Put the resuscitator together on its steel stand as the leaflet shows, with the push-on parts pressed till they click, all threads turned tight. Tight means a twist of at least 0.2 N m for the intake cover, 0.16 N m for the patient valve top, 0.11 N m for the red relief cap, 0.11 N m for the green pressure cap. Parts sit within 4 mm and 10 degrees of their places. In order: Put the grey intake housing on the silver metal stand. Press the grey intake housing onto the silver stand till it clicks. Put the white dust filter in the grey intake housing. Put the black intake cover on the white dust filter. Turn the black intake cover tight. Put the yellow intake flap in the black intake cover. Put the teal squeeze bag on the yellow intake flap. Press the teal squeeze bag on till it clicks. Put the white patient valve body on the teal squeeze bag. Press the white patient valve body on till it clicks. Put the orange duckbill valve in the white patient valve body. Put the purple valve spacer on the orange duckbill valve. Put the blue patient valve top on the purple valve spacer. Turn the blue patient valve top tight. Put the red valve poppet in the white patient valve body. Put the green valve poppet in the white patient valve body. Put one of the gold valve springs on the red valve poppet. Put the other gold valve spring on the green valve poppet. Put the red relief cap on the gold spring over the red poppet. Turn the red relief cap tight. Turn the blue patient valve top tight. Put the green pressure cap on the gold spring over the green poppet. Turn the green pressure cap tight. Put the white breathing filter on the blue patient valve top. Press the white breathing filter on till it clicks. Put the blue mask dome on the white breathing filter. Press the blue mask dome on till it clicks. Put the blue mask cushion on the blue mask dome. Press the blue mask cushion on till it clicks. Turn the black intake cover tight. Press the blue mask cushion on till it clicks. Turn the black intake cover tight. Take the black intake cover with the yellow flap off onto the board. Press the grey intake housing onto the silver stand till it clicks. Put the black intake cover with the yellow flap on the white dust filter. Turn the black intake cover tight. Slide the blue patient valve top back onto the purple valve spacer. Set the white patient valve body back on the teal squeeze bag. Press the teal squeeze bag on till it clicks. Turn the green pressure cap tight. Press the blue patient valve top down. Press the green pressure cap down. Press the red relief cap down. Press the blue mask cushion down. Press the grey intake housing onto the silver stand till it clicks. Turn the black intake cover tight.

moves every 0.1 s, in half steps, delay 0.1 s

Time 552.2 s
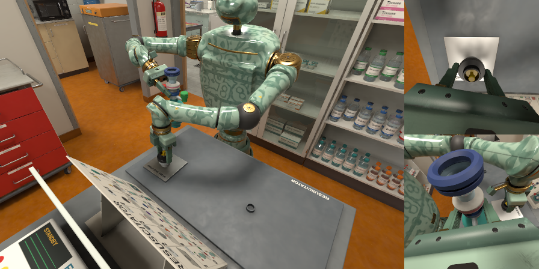C537 R477590438568551447439499421046e418566536 L467638397499600499563500422058e541586394

L503502500503500497500
L503504500
L501504501
hold
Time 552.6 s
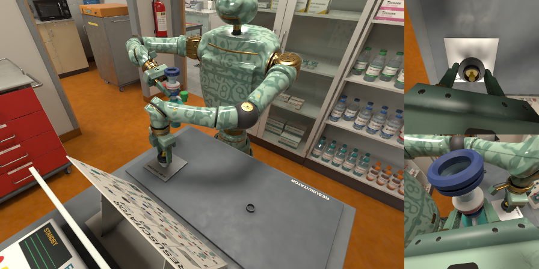C537 R477590438568551447439499421046e418566536 L467639397500600500563500422058e540587395

hold
L501504499500544500500
L501504499500590500500
L501502499500612500500
L501502499500614500500
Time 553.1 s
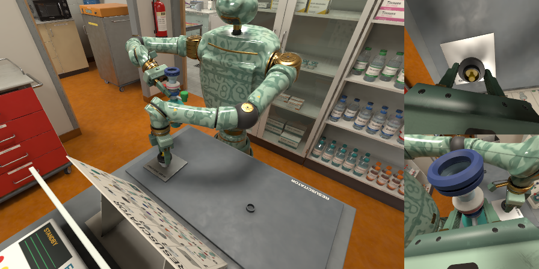C537 R477590438568551447439499421046e418566536 L467639397500600500527501404058e540588395

L501502499500612500500
L501502499500614500500
L501502499500614500500
L501502499500614500500
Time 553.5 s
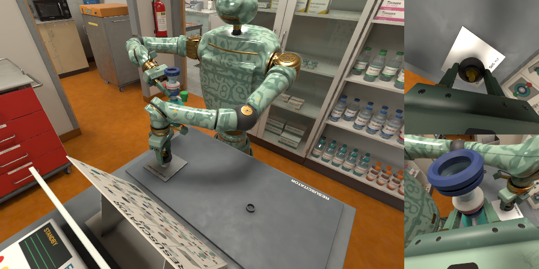C537 R477590438568551447439499421046e418566536 L467639397500600501450500414058e540591397

L501502499500614500500
L501502499500614500500
L501502499500614500500
L501502499500614500500
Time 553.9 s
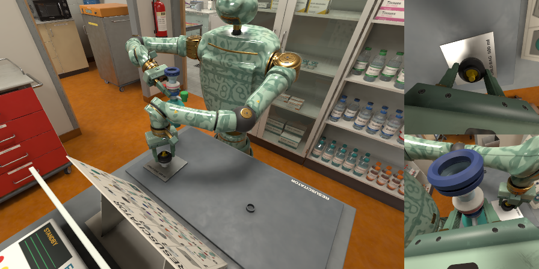C537 R477590438568551447439499421046e418566536 L467639397500600501403500477058e540593398

L501502499500612500500
L500500500499614501500
L500500500499614501500
L500500500500614500500
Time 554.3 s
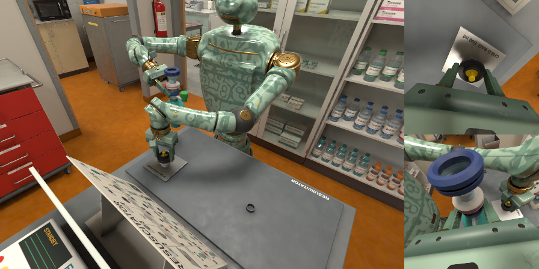C537 R477590438568551447439499421046e418566536 L467639397499600500417499555058e539595399

L500500500500612500500
L500500500500612500500
L500500500500614500500
L500500500500604500500
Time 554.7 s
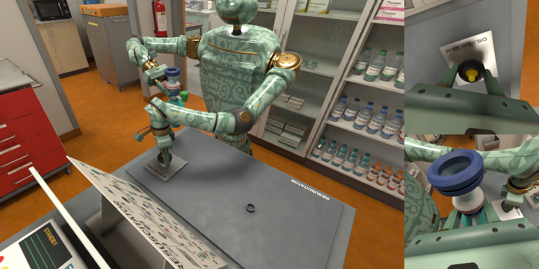C537 R477590438568551447439499421046e418566536 L467639397500600500482500598058e539597401

L500500500500568500500
hold
hold
hold
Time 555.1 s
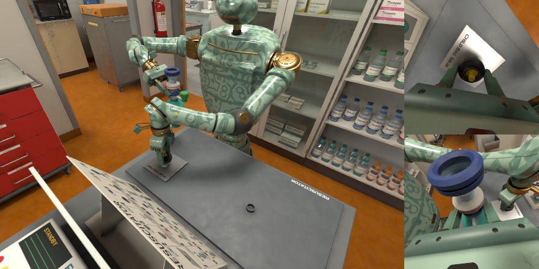C537 R477590438568551447439499421046e418566536 L467639397500600500522500597058e539597401

L500500500500500500510
L500500500500500500507
hold
L501498501
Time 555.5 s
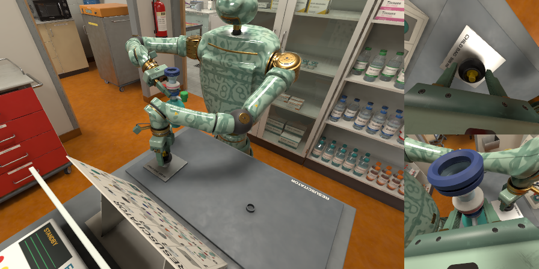C537 R477590438568551447439500421046e418566536 L467639397500600500522500597065e539597401

hold
hold
L501500501500476500500
L501498501500436500500
L500498500500404500500
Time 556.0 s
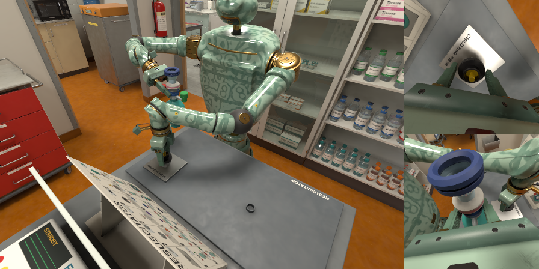C537 R477590438568551447439499421046e418566536 L467639397500600500502500600065e539597401

L500498500499394501500e501498499
L501500501499392501500
L501500501500392500500
L503498500500392500500
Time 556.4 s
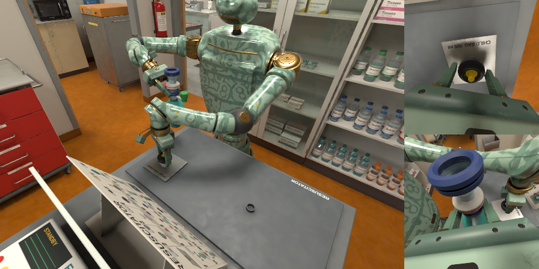C537 R477590438568551447439499421046e418566536 L467639397500600500432500573065e539596400

L501498499500392500500
L500498500500392500500
L501498501500392500500
L501500501500392500500
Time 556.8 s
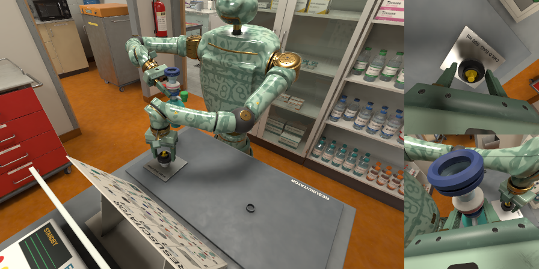C537 R477590438568551447439500421046e418566536 L467639397500600500400500504065e540594398

L501500501500392500500
L501498501500392500500
L501498501499394499500
L501498499499394499500
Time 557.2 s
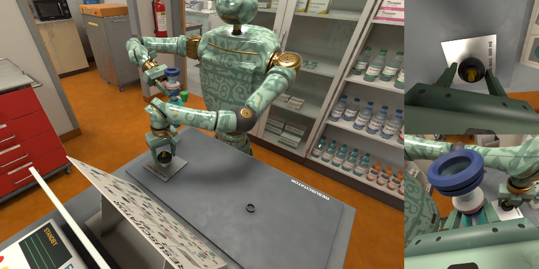C537 R477590438568551447439499421046e418566536 L467639397500600500425500433065e540592397

L500498500499392501500
L501498501499392501500
L501500501500392500500
L500498500500392500500
